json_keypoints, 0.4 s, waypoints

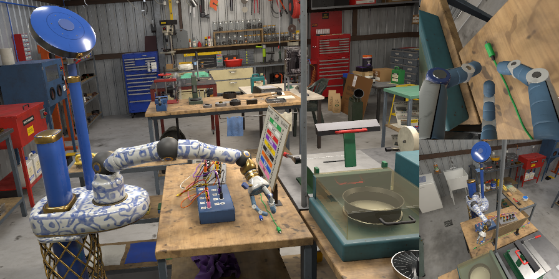R 744 -243 964, 31 -66 -69, -26 63 -73, 26, tips 0 -21 147, 18 11 146, -18 11 147. Base. Camera 471 -1662 1685, 3 96 -27, 100 -6 -7
{"arm": {"points": [706.7, -164.6, 1046.7, 750.4, -258.0, 981.1, 738.2, -228.8, 947.6], "thumb": [0.0, -20.8, 146.6], "index": [18.2, 10.6, 146.5], "middle": [-18.3, 10.5, 146.6]}, "base": [0.0, 0.0, 0.000]}

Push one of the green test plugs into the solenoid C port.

{"arm": {"points": [713.3, -175.6, 1021.7, 759.2, -270.0, 959.0, 745.5, -242.4, 924.5], "index": [18.5, 10.8, 147.1], "middle": [-18.6, 10.5, 147.2]}}
